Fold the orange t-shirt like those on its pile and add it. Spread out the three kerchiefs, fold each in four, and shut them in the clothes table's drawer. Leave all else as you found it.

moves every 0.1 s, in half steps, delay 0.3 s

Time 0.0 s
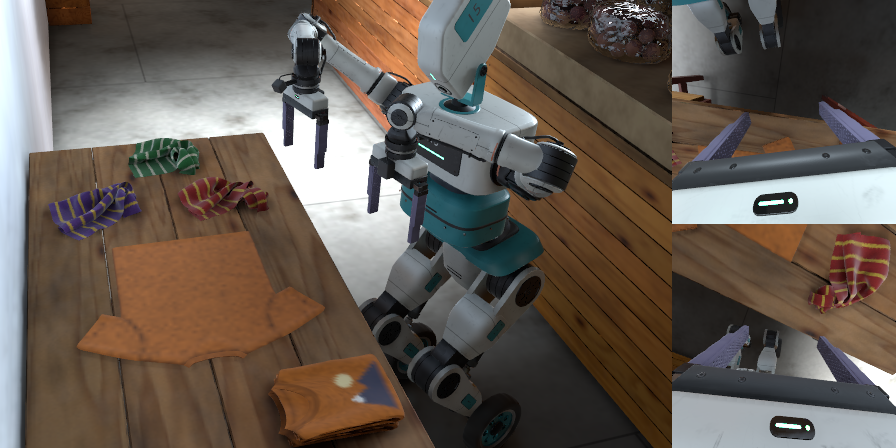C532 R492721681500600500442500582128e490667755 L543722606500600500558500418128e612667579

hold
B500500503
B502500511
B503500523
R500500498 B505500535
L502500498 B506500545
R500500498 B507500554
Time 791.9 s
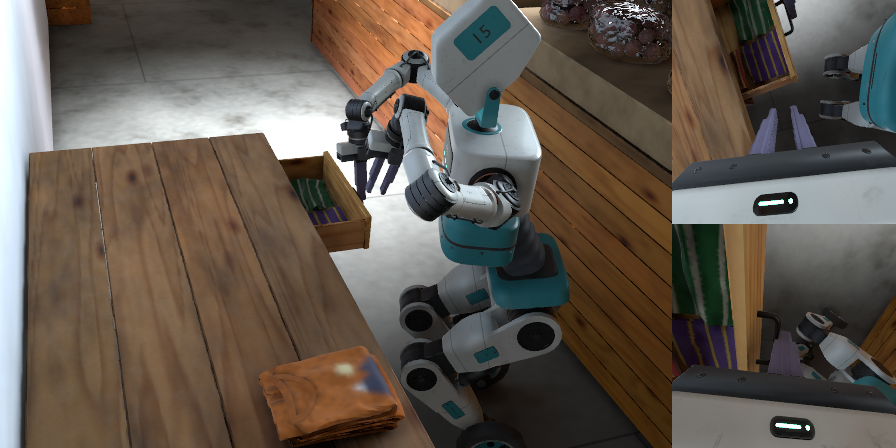C532 R532790749508598481595499532000e571711821 L538739674479595525597518514025e558689584

R434496477495500512500
R436496477495500512500
R438496477495502512500
R440494479497502512500
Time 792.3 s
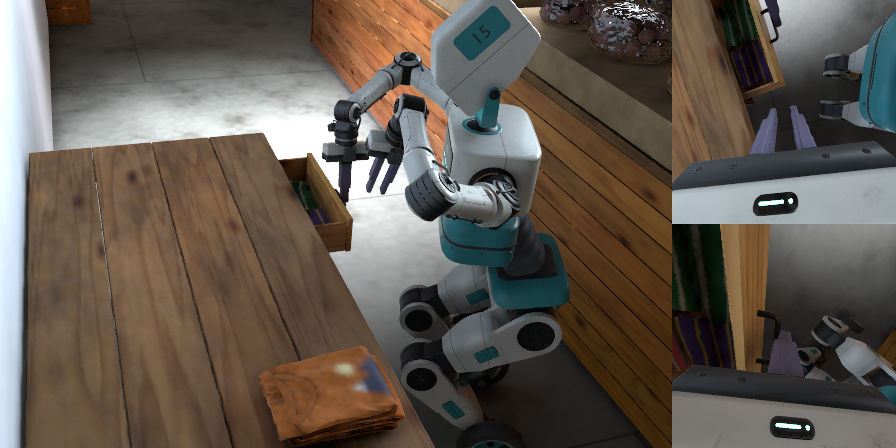C532 R519790745501598479595506532000e565712816 L538739674479595525597518514025e558689584

R442494478497500510500e476494478
R446494480495500510500
R452494482495500510500
R459494483497500508500
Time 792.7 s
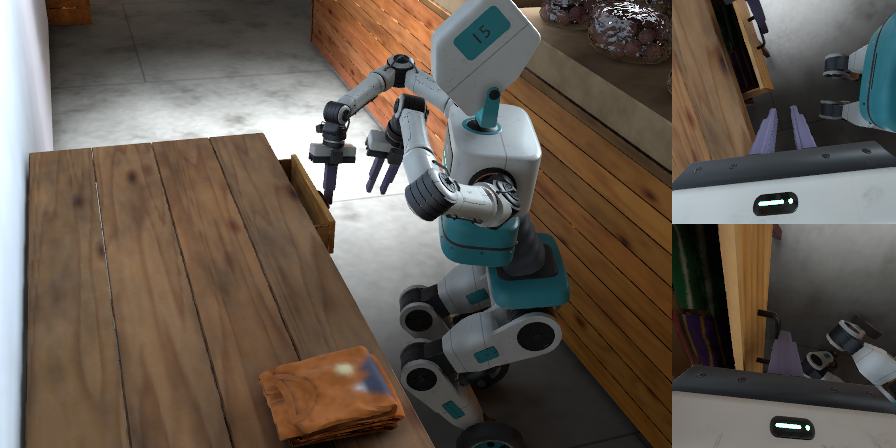C532 R507790741494597477594513531000e560712812 L538739674479595525597518514025e558689584

R463494485497500508500
R469494486
R477494490496500506500
R485494491
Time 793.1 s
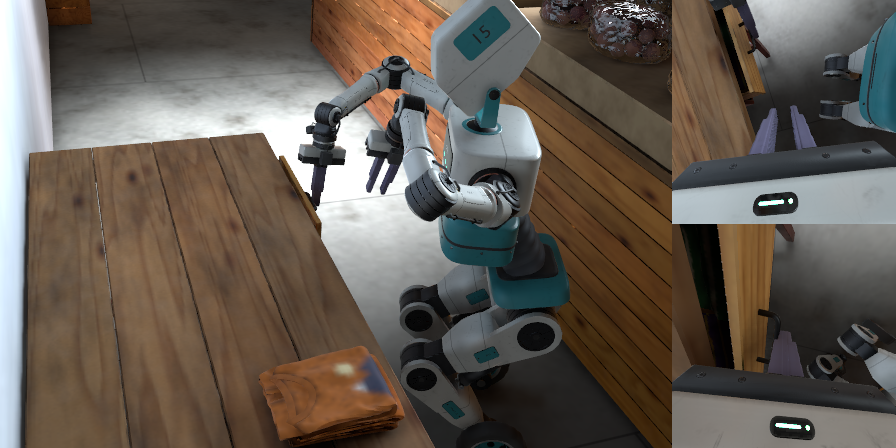C532 R499790738490596476593518531000e556712809 L538739674479595525597518514025e558689584

R491494493
hold
hold
hold
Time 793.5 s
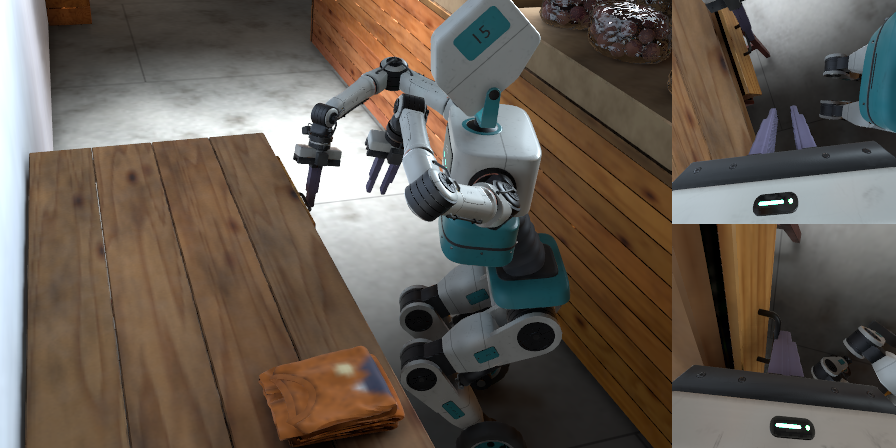C532 R496790737488596475593520531000e555713808 L538739674479595525597518514025e558689584

R494494494
R489494493
R485494491
R485494491
R485492491
R485492491
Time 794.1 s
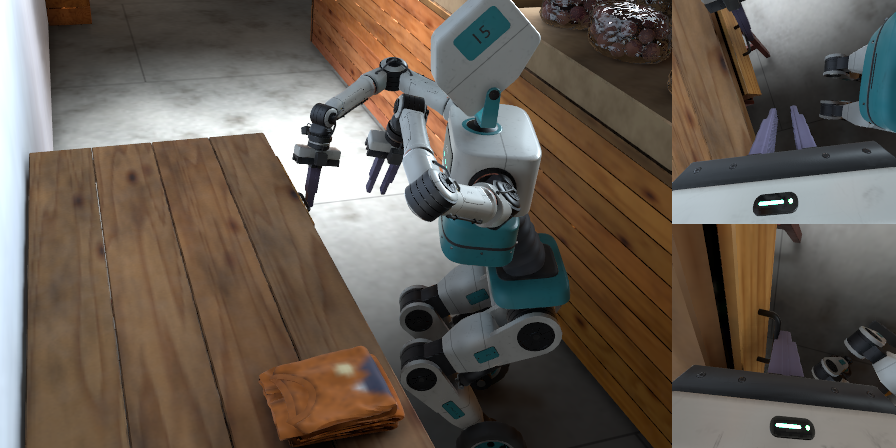C532 R496790737488596475593520531000e555713807 L538739674479595525597518514025e558689584

R483492491
R483492491
R483492491
R483492491
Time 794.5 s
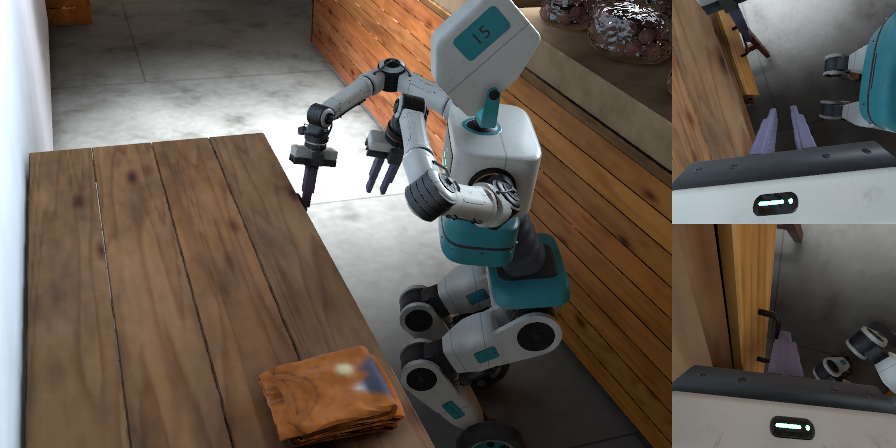C532 R493790736488596475593519531000e553713805 L538739674479595525597518514025e558689584

R483492491
R485492491
R485492491
R483492491
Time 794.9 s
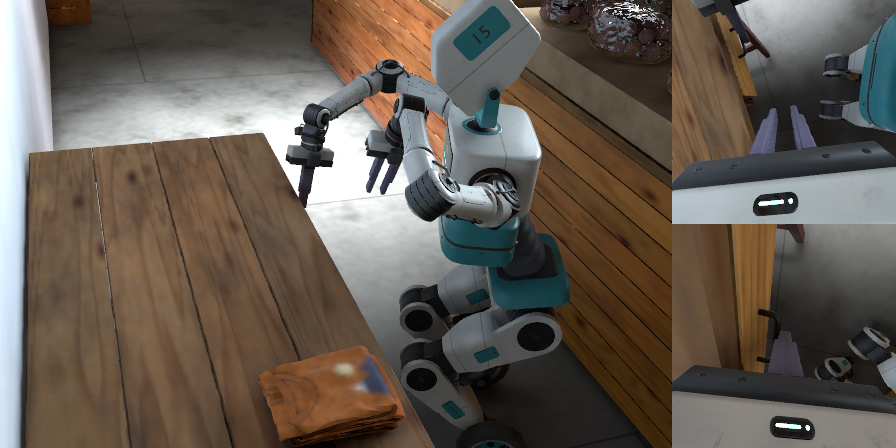C532 R490790735488596475593519531000e552714803 L538739674479595525597518514025e558689584

R483492491
R483492491
R483492491
R479492490
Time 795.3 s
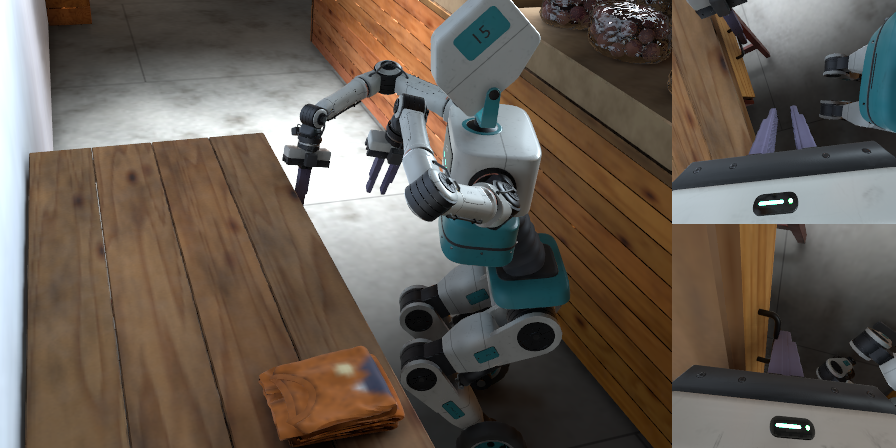C532 R489790735488596475593519531000e551714802 L538739674479595525597518514025e558689584

R500500500500500500500
hold
hold
hold
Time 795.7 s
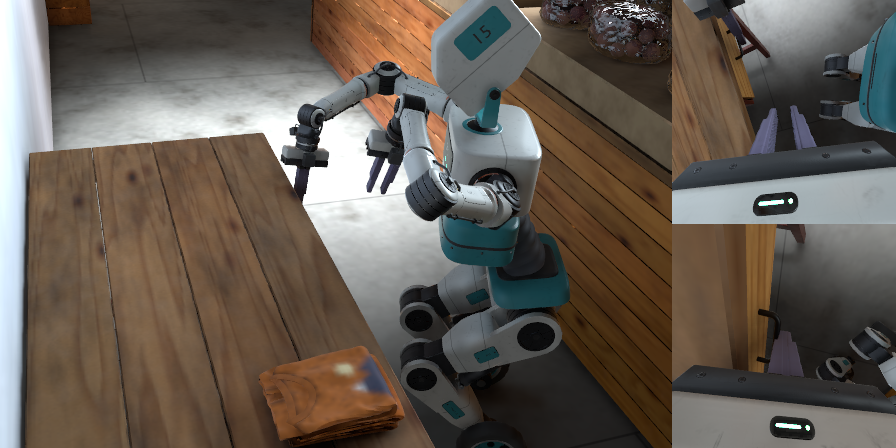C532 R488790735490596475593518531000e550714801 L538739674479595525597518514025e558689584

hold
hold
R510498501
R522496504498500502500
R529494510
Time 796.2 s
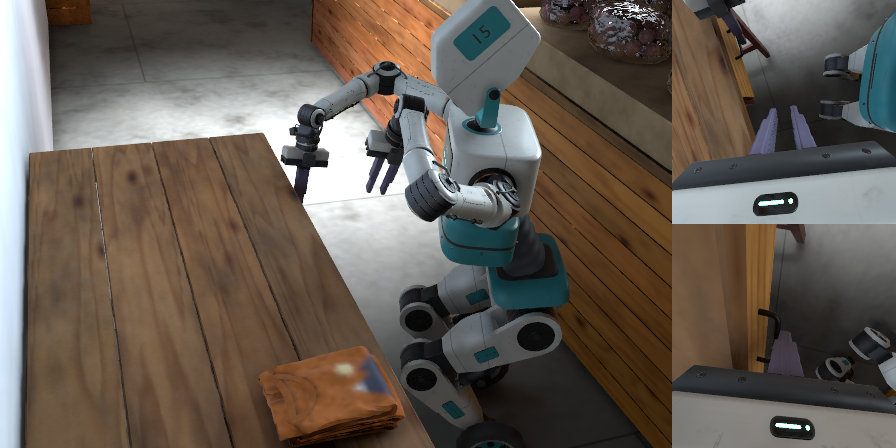C532 R488790734490596476593518531000e550714801 L538739674479595525597518514025e558689584

R531490510498502500514 L500500500500500500512
R535474511500502496500
R539454513502500494528 L500500500500500500523
R541436513502500494500
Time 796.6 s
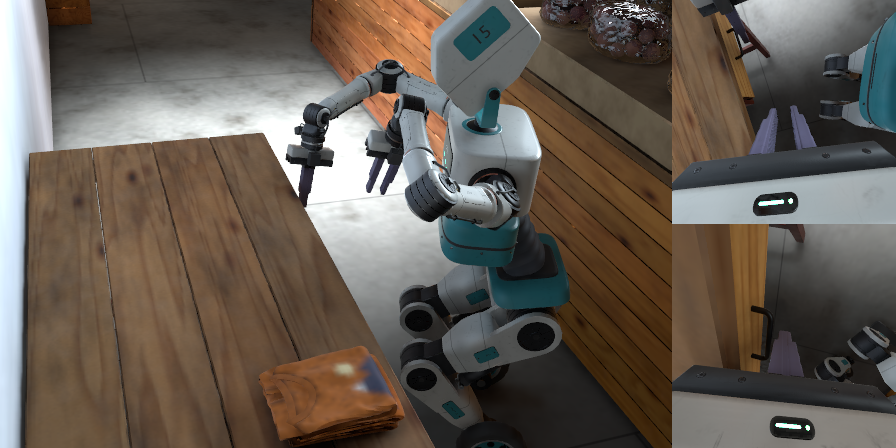C532 R493789736488596475593520531000e554713806 L538739674479595525597518514025e558689584

R543426513502500494522 L500500500500500500539
R543424513502500494500
R543426515502498494526e525466512 L500500500500500500521
R543426515502500494500e525466510
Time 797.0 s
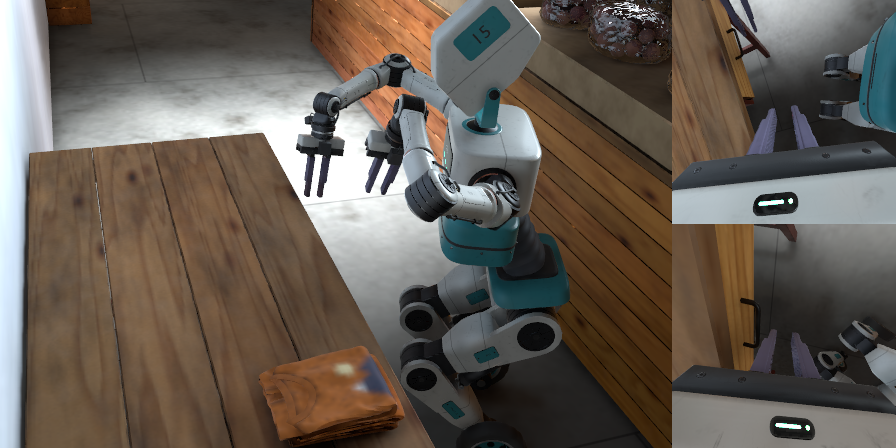C532 R501778739491596475594517530038e559708811 L538739674479595525598517514051e558689584

R543424513502500494529e523470508 L500500500500500500517
R543422513502500494500e523472506
R541426513502498494500e520474504
R525456508
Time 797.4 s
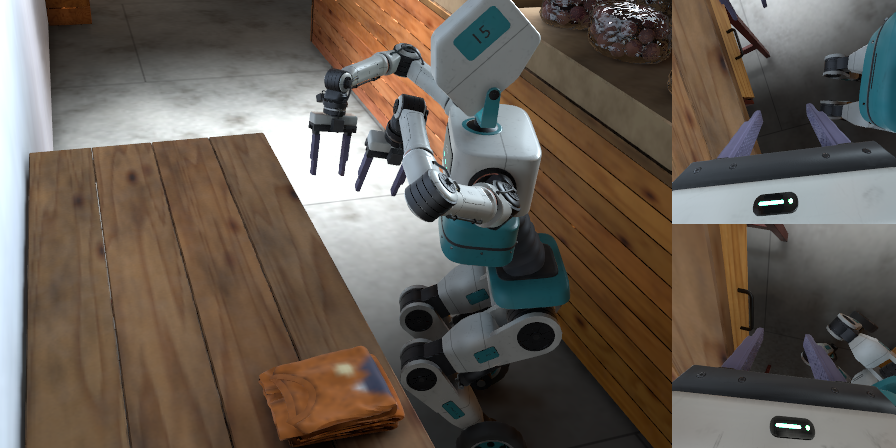C532 R511762742495597476594513530085e565701814 L538739674480595525598517514093e558689583

R506486504
R500500500
hold
hold
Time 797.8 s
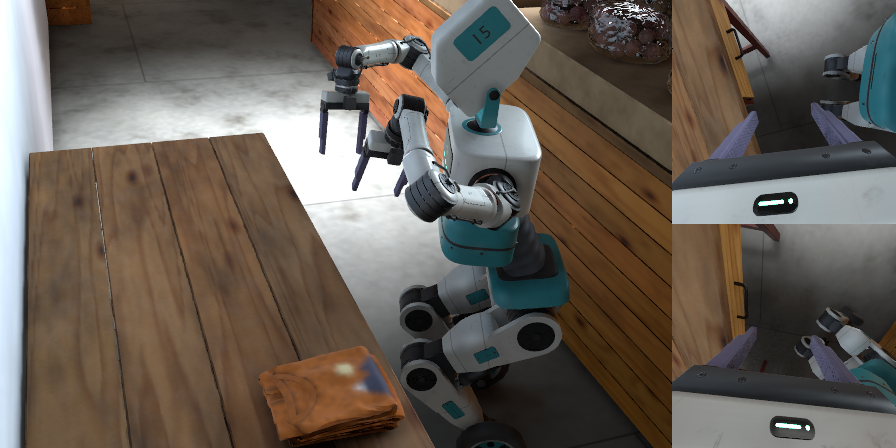C532 R518749744497597477594510531100e568698815 L538739674480595525598517514100e558689584

hold
hold
hold
hold
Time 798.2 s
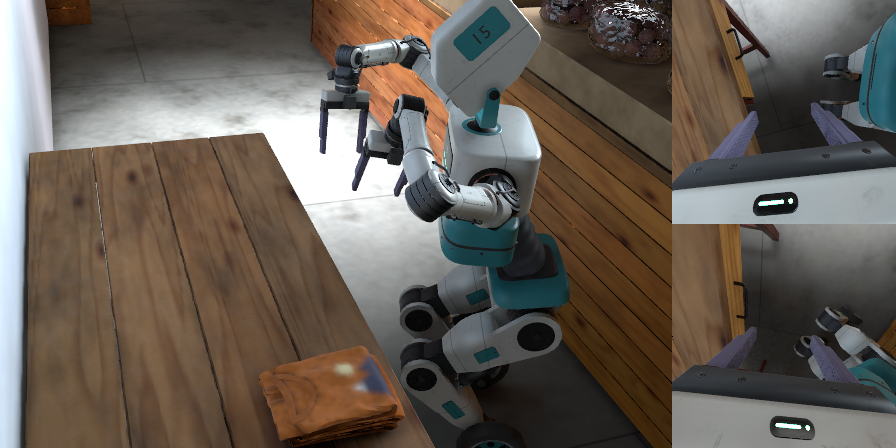C532 R517749744498597477594510531100e568698814 L538739674480595525598517514100e558689584

hold
hold
hold
hold
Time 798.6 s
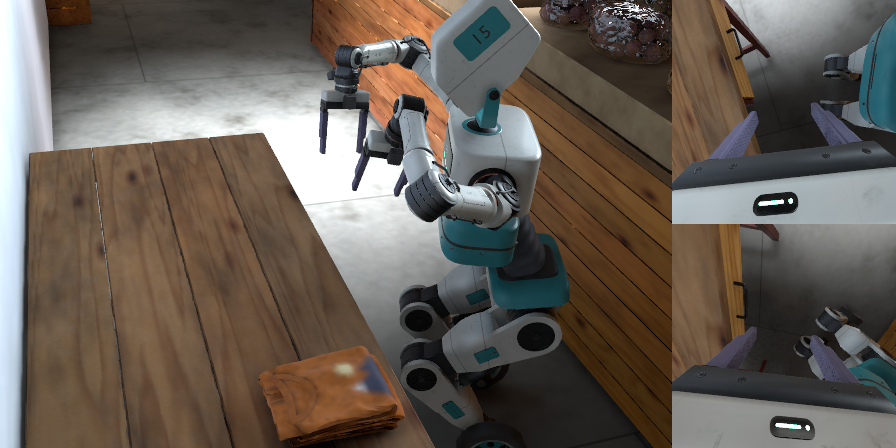C532 R517749744498597477594510531100e568698814 L538739674480595525598517514100e558689584

hold
hold
hold
hold
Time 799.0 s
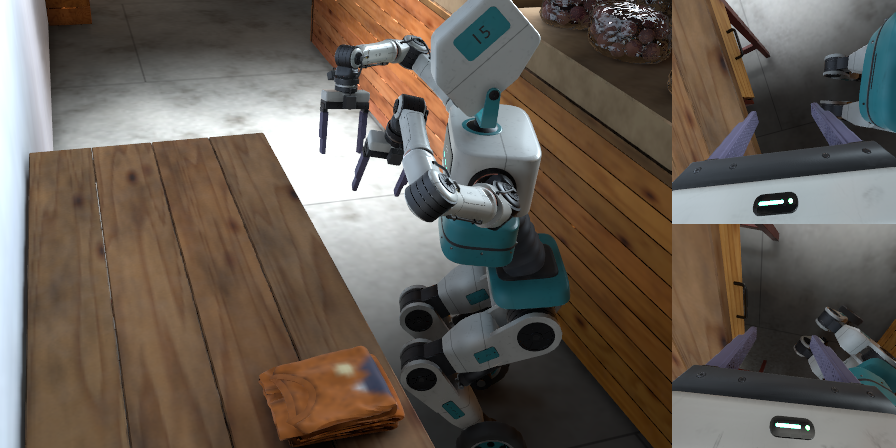C532 R517749744498597477594510531100e568698814 L538739674480595525598517514100e558689584

done
